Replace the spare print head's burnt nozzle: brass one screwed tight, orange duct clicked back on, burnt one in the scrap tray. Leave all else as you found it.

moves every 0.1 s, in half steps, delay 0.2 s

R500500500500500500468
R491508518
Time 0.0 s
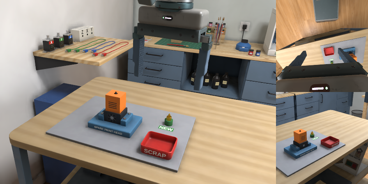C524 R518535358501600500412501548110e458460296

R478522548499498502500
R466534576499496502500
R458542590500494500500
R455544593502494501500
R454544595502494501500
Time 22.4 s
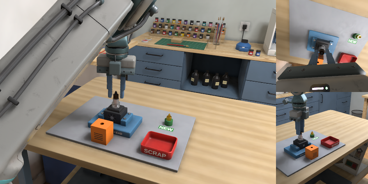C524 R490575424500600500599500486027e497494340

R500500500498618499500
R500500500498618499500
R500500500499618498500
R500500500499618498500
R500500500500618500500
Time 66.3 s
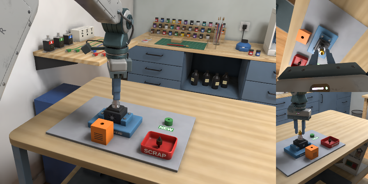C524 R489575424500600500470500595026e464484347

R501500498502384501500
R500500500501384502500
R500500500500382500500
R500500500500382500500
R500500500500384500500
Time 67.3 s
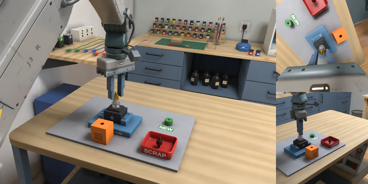C524 R489575424500600500435500424026e480486343

R500500500502382501500
R501500498502382501500
R500498500502384501500
R500500500502384501500
R500500500502382501500
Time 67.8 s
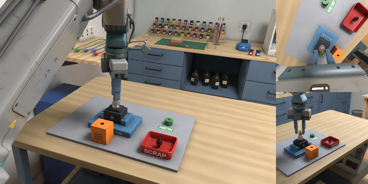C524 R489575424500600500535500406026e488489341

R500500500500390500500
R500500500500430500500
R500500500500474500474
hold
hold
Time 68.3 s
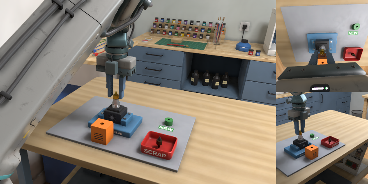C524 R489575424500600500596500472026e495493340

hold
hold
hold
R500500500500546500500
R498500501500594500500
R498500501498616499500
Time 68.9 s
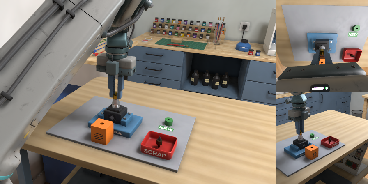C524 R489575424500600500596500471015e495493340

R498500499498616499500
R500502500498616499500
R500502500498616499500
R500502500498618499500
R500502500498618499500
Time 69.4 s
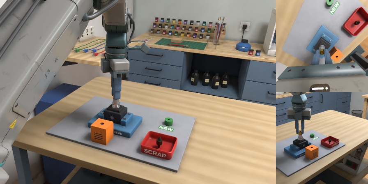C524 R489575424500600500524500403015e487488341

R500502500498616499500
R500502500498616499500
R500502500498618501500e477496508
R500502500498618501500
R500502500498616501500
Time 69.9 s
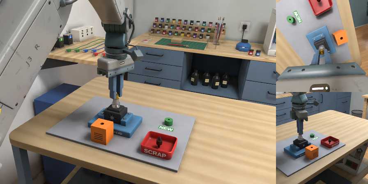C524 R489575424500600501427501432015e479485343

R500502500498616499500
R500502500498618499500
R500502500498618499500
R500502500498616499500
R500502500498616499500
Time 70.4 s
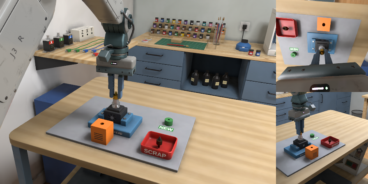C524 R489575424500600500405500531015e472484345

R500502500500616500500
R500502500500618500500
R500502500498618499500
R500502500498616499500
R500502500498616499500
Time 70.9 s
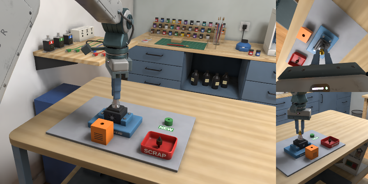C524 R489575424500600500481500598015e464484347

R500502500498616499500
R500502500498616499500
R500502500498618499500
R500502500498618499500
R500502500500614500500e479506509
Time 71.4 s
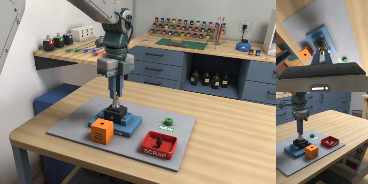C524 R489575424500600500576500565015e456485349

R500502500500602500500
R500502500500588500500
R500502500498566499500
R500502500498544499500
R500502500500524500500
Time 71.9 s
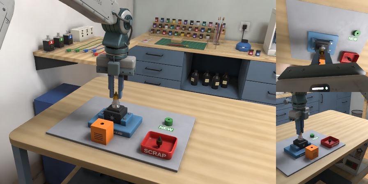C524 R489575424500600500598500481016e450486352

hold
hold
R500502500500500500519
hold
hold
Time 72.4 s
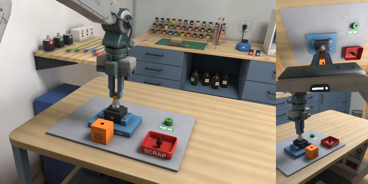C524 R489575424500600500594500466015e449487352

hold
R500494500500494500540
R500476500500464500540
R501458498500428500514
R497454489500404500500
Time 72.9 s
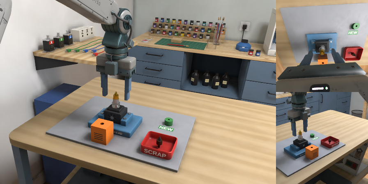C524 R489575425500600500595500470075e449487352

R491462479500394500500
R487476465500388500500
R483490456499386502500
R483498451499386502500
R481500451500388500500
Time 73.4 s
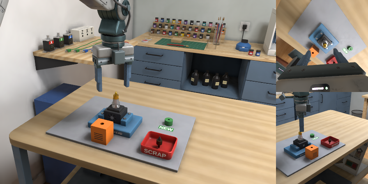C524 R487566419501600500582499557078e453480344

R481504451502388501500
R482510453500388500500
R486522461500388500500
R488534470499386502500
R491544479499386502500
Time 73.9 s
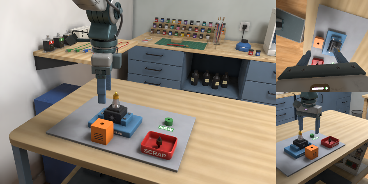C524 R482567407500600500494500600078e456472332

R496548491500388500500
R499550498500398500500
R500550500500414500500
R500532500500448500500
R500510500500480500500
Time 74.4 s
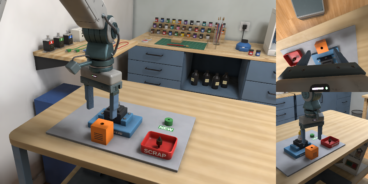C524 R481579403500600500414500551078e462473332

hold
hold
R500500500
hold
R501512498
R501534498
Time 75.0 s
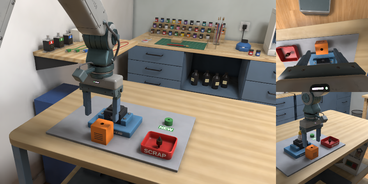C524 R481582403500600500407500537078e464474333

R501548498
R500552500
R500538500
R500518500
hold
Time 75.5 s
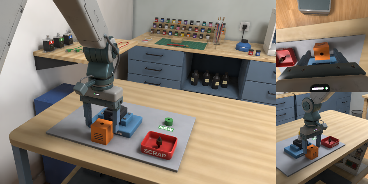C524 R481592403500600500407500537078e465477337

hold
R500500500500500500464
hold
hold
hold
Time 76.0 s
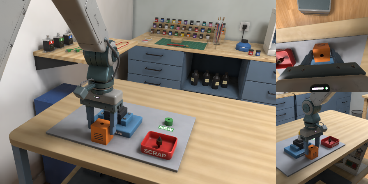C524 R481593403500600500407500537049e465477338

hold
hold
R500500500500500500504
hold
R502500501
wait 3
R500462500
R500422500
R500390500
R501386502
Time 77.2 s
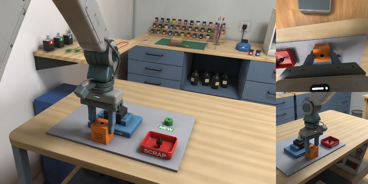C524 R481591403500600500407500537049e465477337

R505392512
R511406526
R522440556
R531472582
R535498589
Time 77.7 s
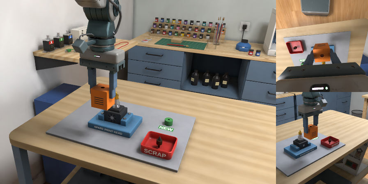C524 R482563406500600500407500537049e462470327

R532506580
R518506547
hold
hold
hold
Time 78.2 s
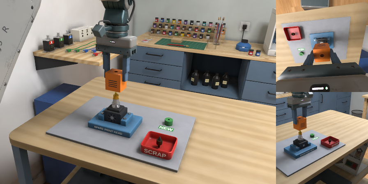C524 R489560424500600499407500537049e467481342

R500530500
R501560498
R501574498
R501566498
R501550498
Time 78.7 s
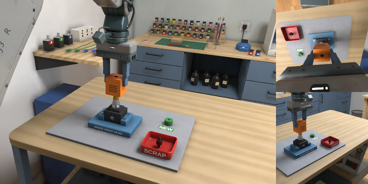C524 R489566424500600500407500537049e468482343

R500532500
R500522500
R499520498
R501524498
R501530498
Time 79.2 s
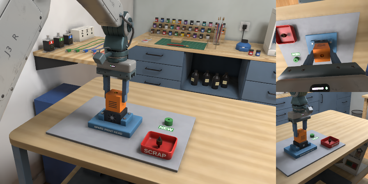C524 R489577424500600500407500537049e469485346

hold
R501530498
hold
hold
R501518498
R501508498
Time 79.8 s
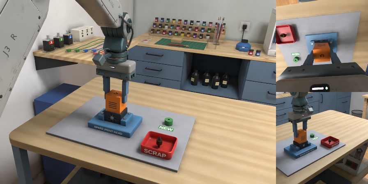C524 R489578424501600501407500537049e469485347

R501500498
R501496498
hold
hold
R500500500500500500500
hold
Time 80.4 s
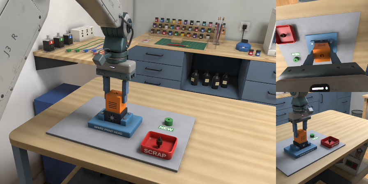C524 R489578424501600501407500537049e468484346

hold
hold
R500500500500500500529
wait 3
R501488498499500502532
R501460498
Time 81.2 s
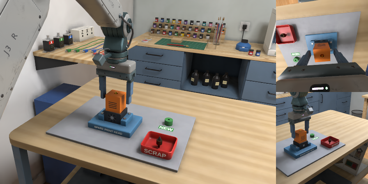C524 R489578424501600501407500537078e468484346

R501430498
R498414493
R493414479498500499500
R487424457
R481438441
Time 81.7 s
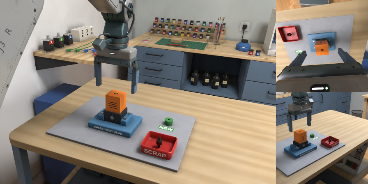C524 R489565423500600501407500537110e468481342

R481452441
R486466454
R492484477
hold
R500502500
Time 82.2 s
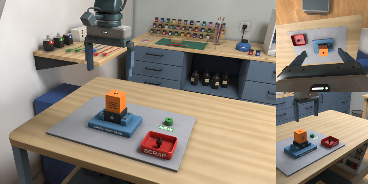C524 R485550411500600500407500537110e463471329

hold
hold
hold
hold
hold
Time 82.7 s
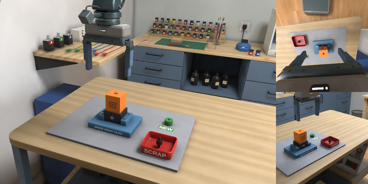C524 R484550410500600500407500537110e463470328

hold
hold
hold
hold
hold
